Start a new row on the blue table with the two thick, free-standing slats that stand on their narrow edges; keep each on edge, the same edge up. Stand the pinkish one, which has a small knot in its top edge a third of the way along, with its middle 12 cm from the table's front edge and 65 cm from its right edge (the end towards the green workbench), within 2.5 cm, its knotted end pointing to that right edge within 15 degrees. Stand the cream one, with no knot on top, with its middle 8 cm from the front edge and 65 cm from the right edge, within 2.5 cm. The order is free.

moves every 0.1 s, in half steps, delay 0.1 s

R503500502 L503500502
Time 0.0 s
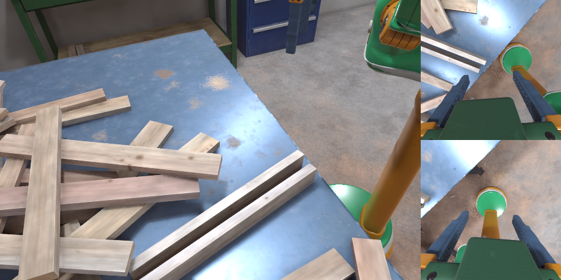C543 R563586463500600500544500590080e598538498 L539580399501600500543500590080e579536375

L499508494501496503500
L494518484504492505494
R503500499 L488536468510484511500
L480552451512476518495
L474562442510470521500
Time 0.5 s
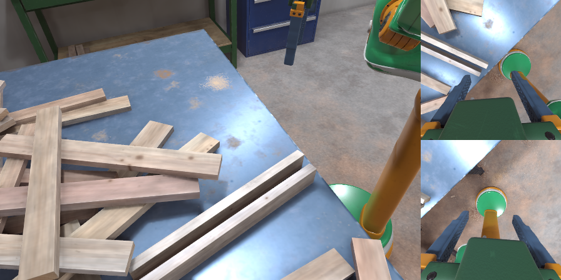C543 R563586463500600500544500590080e598538498 L536586395495600505535497594069e580540370

L472564441510470521495e530560450
L469566441507470522500e537552462
L469564439505468522494e539538473
L467562438501466520500
L465560436501464517495
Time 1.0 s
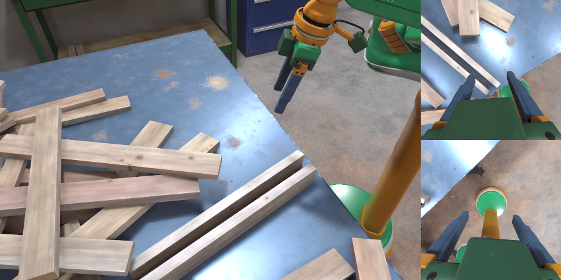C543 R563586463500600500544500590080e598538499 L527603379474596510510492599058e589555357

L461556439498464513500
L459552439496462509494
L457544445494460506500
L456536450494460501494
L456530457495462497500
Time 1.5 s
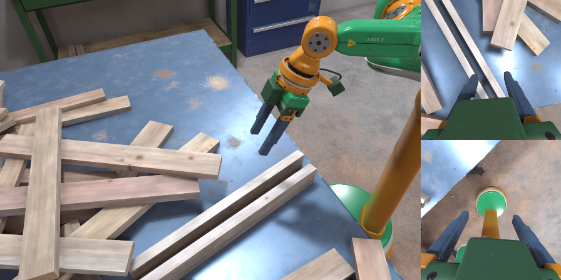C543 R562586463500600500544500590080e598538499 L516618364466594499477493597041e588559355

L457530460496462492496
L456540461496462492500
L455554463497462491500
L463560469497468493500
L478556476498476496500
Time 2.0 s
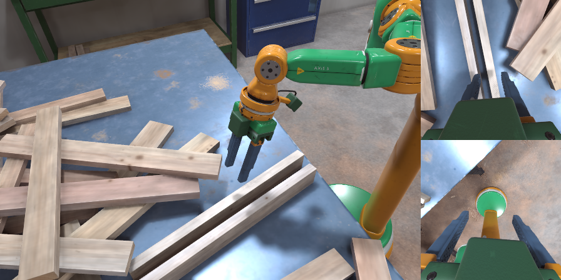C543 R563586463500600500544500590080e598538499 L504629354477596487447498584037e570569357

L490534486498488499500
L499514494
L503502499497498501500
L504498501
hold
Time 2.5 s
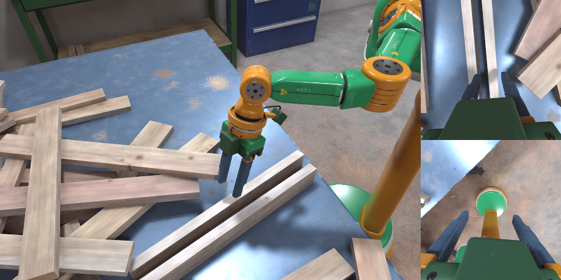C543 R563586463500600500544500590080e598538499 L501636352480597485440500580037e565579360

hold
hold
hold
L506498502
L508498503
L506498502
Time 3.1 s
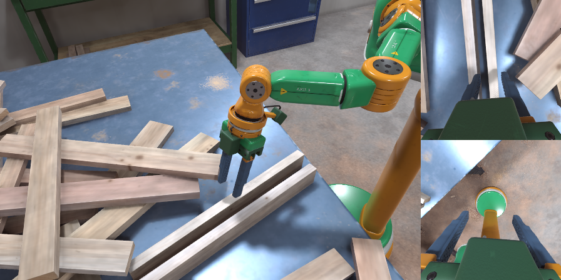C543 R563586463500600500544500590080e598538499 L501636352480597484440500580037e565579360

hold
hold
L502530501
L501560503
L501572503
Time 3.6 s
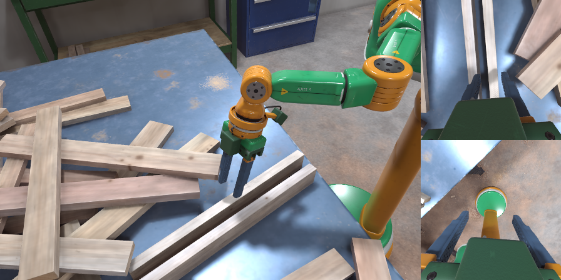C543 R563586463500600500544500590080e598538499 L501638352480597484440500580037e565579360

L501570503
L502554501501500503500
L503536502
L503516502
L504504501
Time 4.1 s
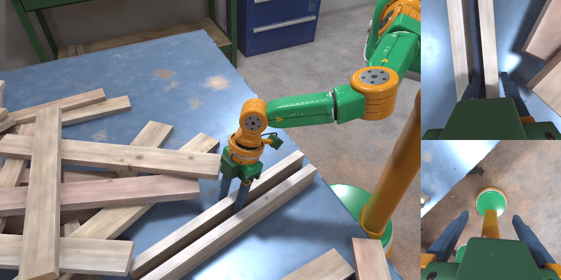C543 R562586463500600500544500590080e598538499 L501654353479597485440500580037e564585361

hold
L502498501500500500463
hold
hold
L504498501
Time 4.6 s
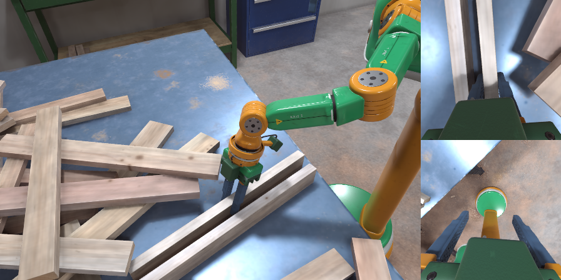C543 R563586463500600500544500590080e598538499 L501655353479597485440500580022e563585361

hold
hold
L515496510
L527492520
L544484536500502500500
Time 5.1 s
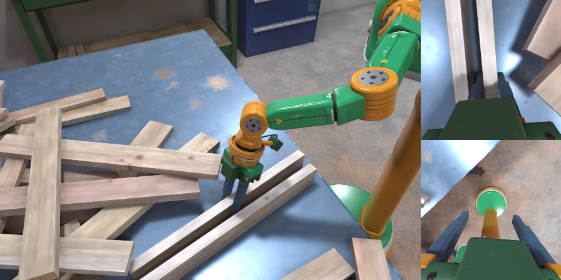C543 R562586463500600500544500590080e598538499 L501655353479597485440500580022e564584360

L554470542
L548440536
L532414521
L520402513
L517404511
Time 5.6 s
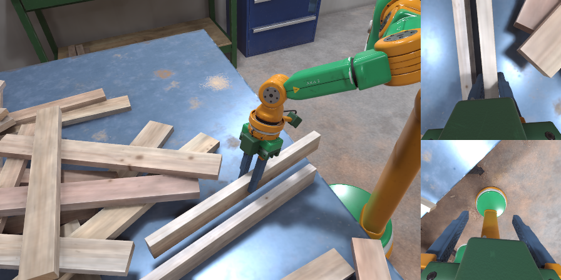C543 R563586463500600500544500590080e598538499 L511643361479596484440500580022e570565359

L512418510
L511436509
L507464504
hold
L502496501
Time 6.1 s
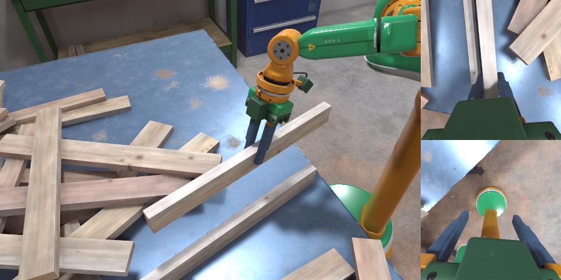C543 R563586463500600500544500590080e598538499 L514625363479597485440500580022e575556360

hold
hold
hold
hold
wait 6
L503496517499510502500
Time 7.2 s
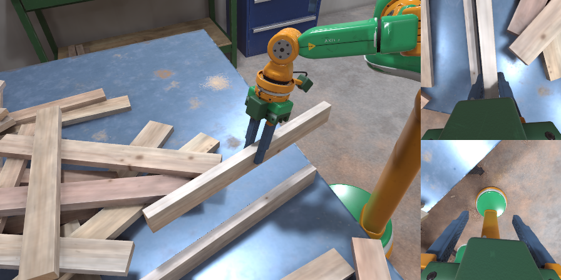C543 R562586463500600500544500590080e598538499 L514625362479597485440500580022e575556360

L504496531499522502500
L505498544500530500500
L503498550501534498500
L503498554500536500500
L504498555500536500500
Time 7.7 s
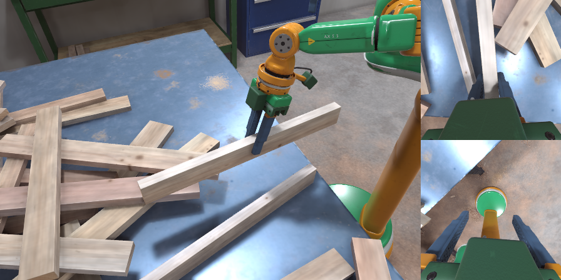C543 R563586463500600500544500590080e598538499 L514625371476597489458500591022e575557359

L504498555500536500500
L505500554501538498500
L505500554502538501500
L505498554502536501500
L504498555500536500500
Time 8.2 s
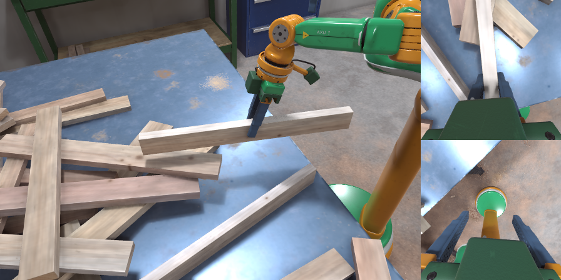C543 R562586463500600500544500590080e598538499 L514625385474597497491500600022e573559359

L504498555500536500500
L504500555502536501500
L504498555502536501500
L504498555500536500500
L504498555500536500500
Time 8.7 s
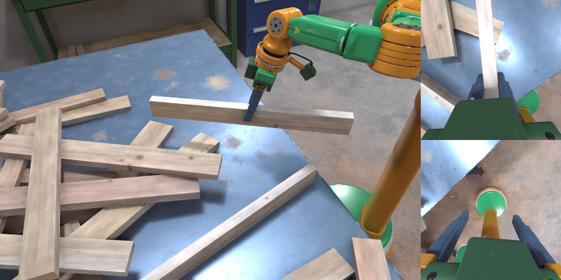C543 R562586463500600500544500590080e598538499 L515625399475597506525501597022e567565360

L504498555502536501500
L504498555502538501500
L505500554502536501500
L507500555502536501500
L507498555502536501500
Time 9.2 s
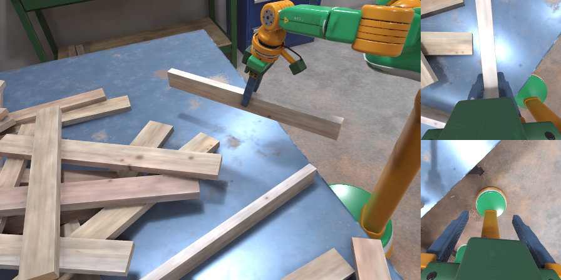C543 R562586463500600500544500590080e598538498 L515625413479597514556501583022e561559367

L505498554502536501500
L504498555502538501500
L505498554502538501500
L507502555502536501500
L507510555502534501500
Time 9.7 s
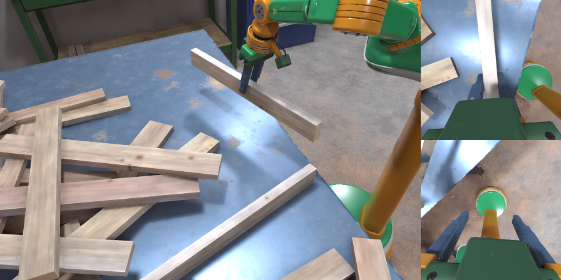C543 R562586463500600500544500590080e598538498 L516626427485597520581501558022e555555376

L508534550503534499500
L506560542503530499500
L504584527502518501500
L502596511
L503588502
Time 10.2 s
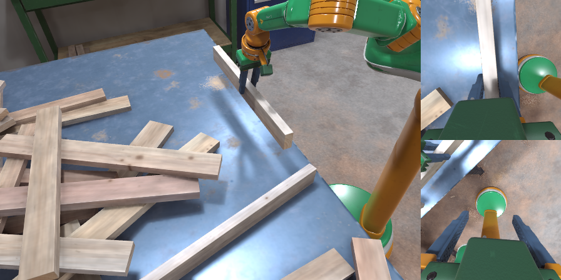C543 R562586463500600500544500590080e598538498 L517638438492597524594500534022e547558386

L504570498
L506546499
L504526498
L503510499
hold
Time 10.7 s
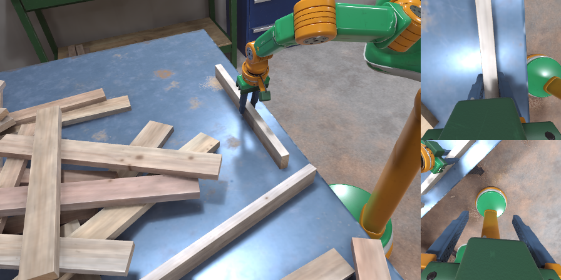C543 R563586463500600500544500590080e598538498 L517654439491597524594501534022e543565390

hold
hold
L501504498
L501502498500500500520
hold
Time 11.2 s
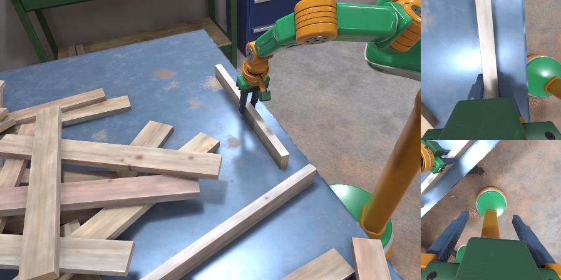C543 R563586463500600500544500590080e597538498 L517654439491597525594500534022e543565390

L503500499
hold
L504498501
hold
hold
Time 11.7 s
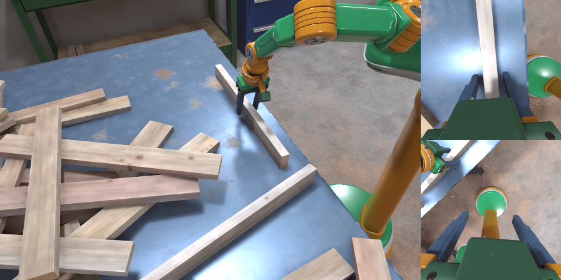C543 R563586463500600500544500590080e598538498 L517654438491597525594500534042e543565390

hold
hold
L503474499
L501446498
L500422486500492500500
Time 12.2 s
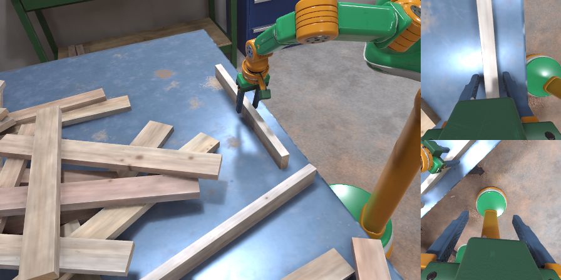C543 R562586463500600500544500590080e598538498 L517651438491596525594500534042e544564389

L498412467498482499506
L492424440498468499500
L486446416500456500507
L483462405500448500500
L484470404498446499500
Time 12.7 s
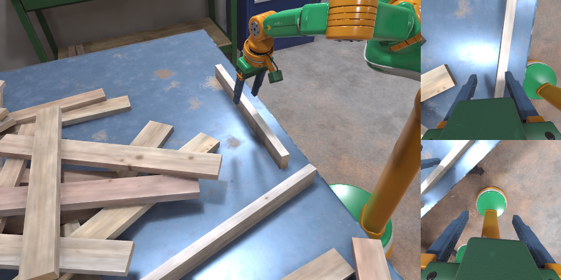C543 R563586463500600500544500590080e598538498 L514633424485596523582500557051e553558376

L485478402496446499500
L485484402496448499500
L488490409497452501500
L490496417497456501500e527548470
L492498418496456499500e524518482
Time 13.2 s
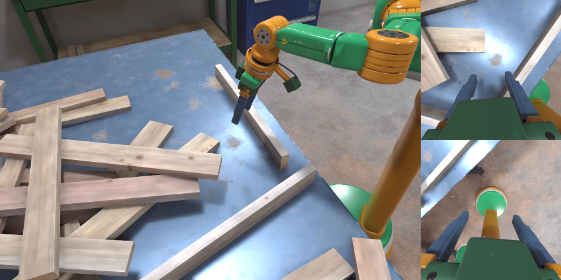C543 R563586463500600500544500590080e598538499 L510628400477596515550498587051e564568362

L492496411496452499500e525478490
L493494402496448499500e525462495
L490494398497446501500
L489496400497446501500
L489498400497446501500
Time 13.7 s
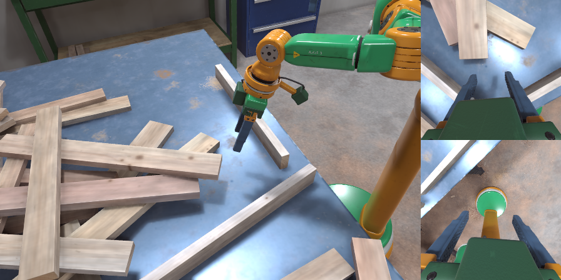C543 R563586463500600500544500590080e598538499 L507628377474596503508499600051e570565359

L492502399497446501500
L492508399497448501500
L491516401497448501500
L490526402497448501500
L491528412496452502500
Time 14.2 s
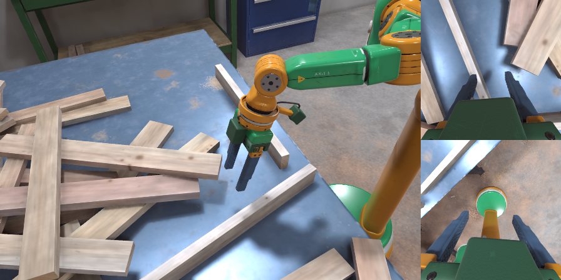C543 R563586463500600500544500590080e598538499 L504631351476597492462498592051e570567358

L495524432494464501500
L502518453496476499500e480572508
L507510478497486501500e487548508
L506504494497494501500
hold
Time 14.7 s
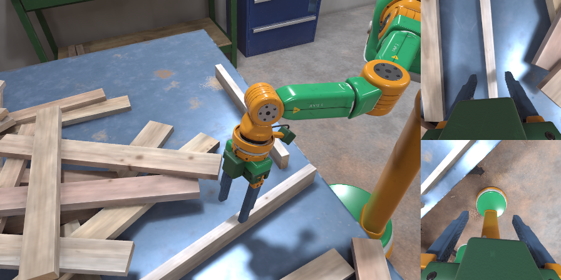C543 R562586463500600500544500590080e598538499 L502636339479597486441499581051e565581360

hold
L503528502
L503560502
L504574501
L504568501
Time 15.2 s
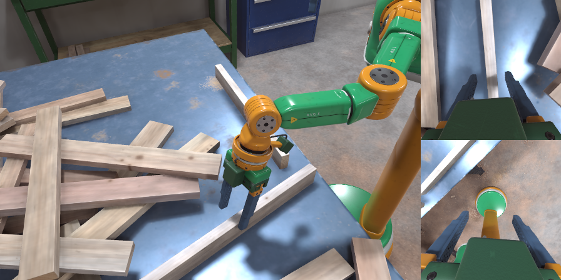C543 R563586463500600500544500590080e598538498 L502644339479597485441500581051e565583360

L503552502
L504534501
L506516502
hold
hold
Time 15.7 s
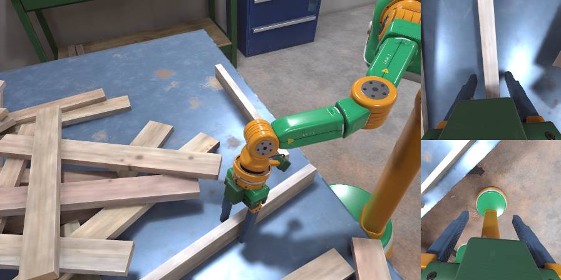C543 R563586463500600500544500590080e598538498 L502655339479597485441500581051e564590361

L504496501500500500460
L504498501500500500460
L503498502500500500460
L503498502500500500473
hold
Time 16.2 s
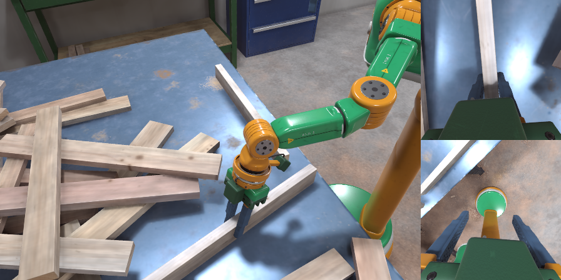C543 R563586463500600500544500590080e598538498 L502654339479597485441500581022e564590362

hold
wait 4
L507498504
hold
hold
hold
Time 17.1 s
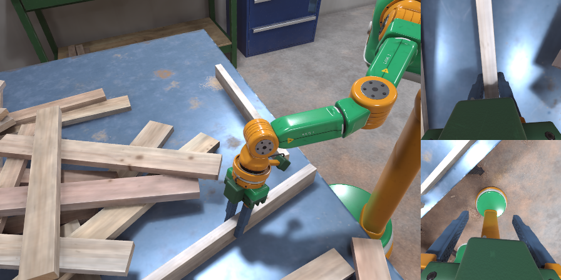C543 R563586463500600500544500590080e598538498 L502654339479597485441500581022e564590361

L506480502
L505460503499498502500
L505434503499496502500
L505414503500496500500
L506402502500496500500
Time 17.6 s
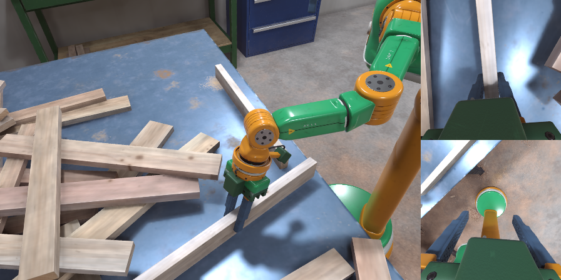C543 R562586463500600500544500590080e598538498 L502647339479596484440500580022e565585360

L506406502500496500500e491492506
L507422500500496500500e482508512
L505442503500496500500
L503468502
L503488502
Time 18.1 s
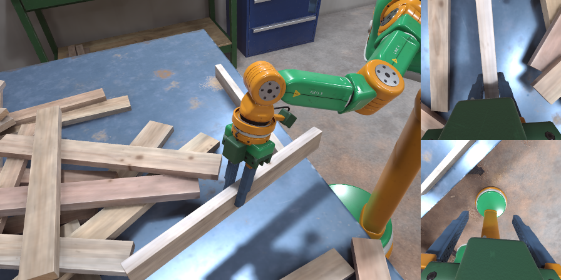C543 R562586463500600500544500590080e598538499 L502625339480597484437500578022e562582362

hold
hold
hold
hold
hold
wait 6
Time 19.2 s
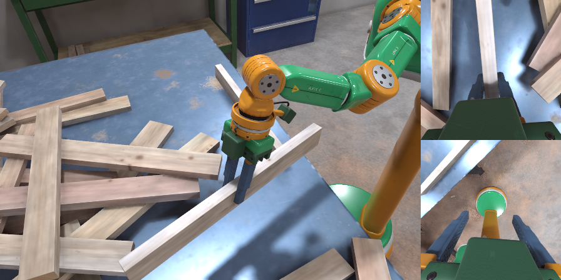C543 R562586463500600500544500590080e598538499 L502624339480597483437500578022e561582362

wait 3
L506496530502490501500
L507494562502478501500
L509494585502472501500
L509494599503468499500
L510496605504464501500e467522529
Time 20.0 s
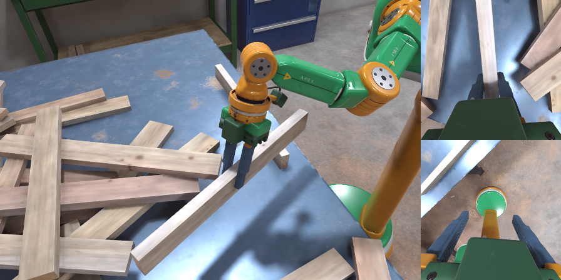C543 R562586463500600500544500590080e598538499 L502623349482596480427501568022e561583362

L509498606504464501500e469510530
L509502606506466499500e469494530
L508502608506464499500e463480535
L507504605504464501500e463474538
L507506605504464501500e464476544
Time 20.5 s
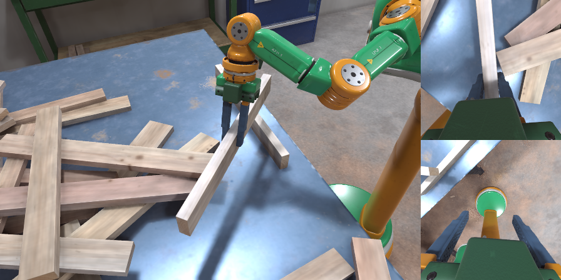C543 R562586463500600500544500590080e598538498 L504623376490596475408501539022e553585370

L509508606504464501500e462482554
L509510606504464501500e461484563
L508514608503464499500e466486571
L507518605503464499500e469486576
L509520606503464499500e475486582
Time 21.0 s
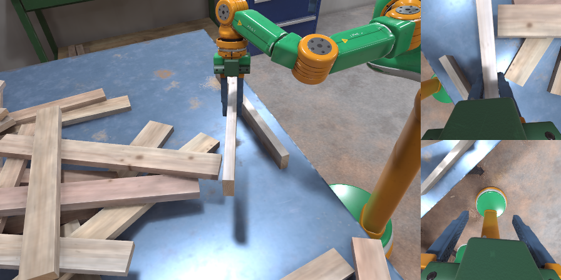C543 R562586463500600500544500590080e598538498 L505626403499596473400500505022e543580386

Re497500501 L509522606503464502500e483490587
L507530603503466502500e489502593
L506542597503468502500e498512597
L506566571502476501500
L505586539502488501500
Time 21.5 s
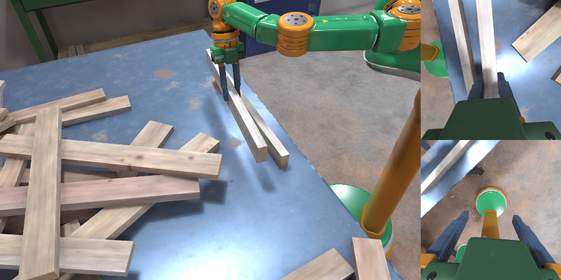C543 R562586463500600500544500590080e598538498 L506634430508596474404500472022e539579410

L505586515
L503570502501498503500
L503546499
L504526501
L503516502
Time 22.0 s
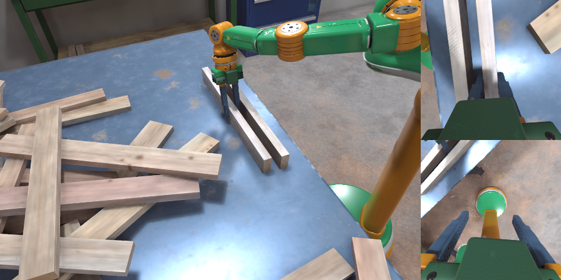C543 R563586463500600500544500590080e598538498 L506653434509596474406500466022e541588419

hold
hold
hold
L503508502
L503504502502500501512
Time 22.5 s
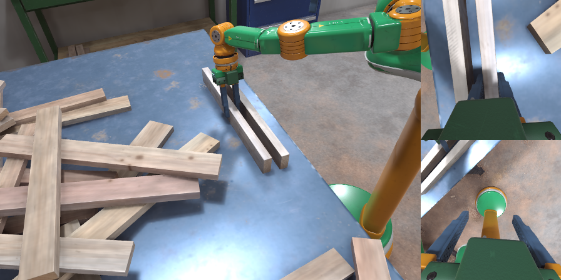C543 R563586463500600500544500590080e597538498 L506653435508596475406499466022e541589420

hold
hold
hold
L506492499500500500500
L506478499
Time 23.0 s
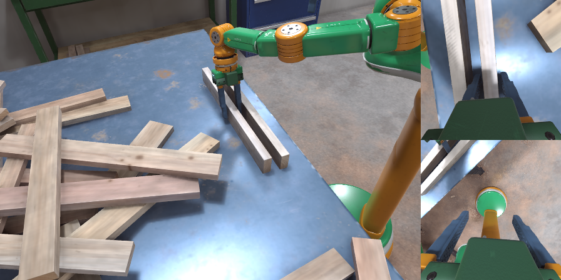C543 R562586463500600500544500590080e598538498 L506654435508597475406499466034e541589418

L504460501
L504434501
L504414501501500498534
L506408499
L506414499500500500540
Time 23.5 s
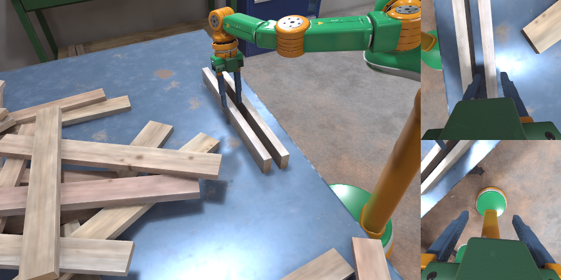C543 R562586463500600500544500590080e598538498 L506641435508597476406499466038e540583415

L506436499498500499520
L504460501498500499500
L506480502
hold
hold
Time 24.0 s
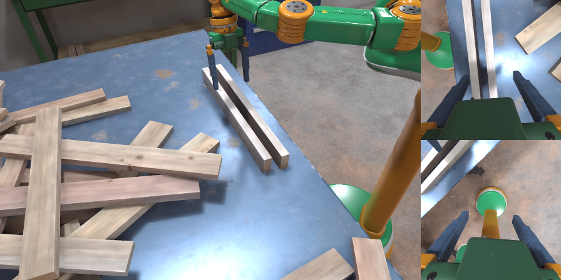C543 R563586463500600500544500590080e598538498 L506626435508597476406500466080e540576416

hold
hold
hold
L503502499
hold
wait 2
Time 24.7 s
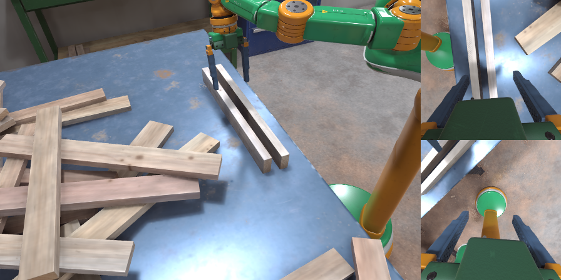C543 R563586463500600500544500590080e598538498 L506627435509597475406500467080e540576417

hold
hold
hold
hold
hold
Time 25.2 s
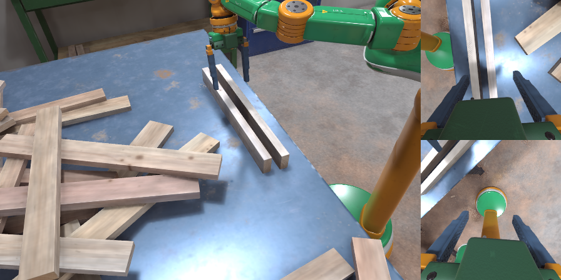C543 R563586463500600500544500590080e598538498 L506626435508597475406500466080e540576417

hold
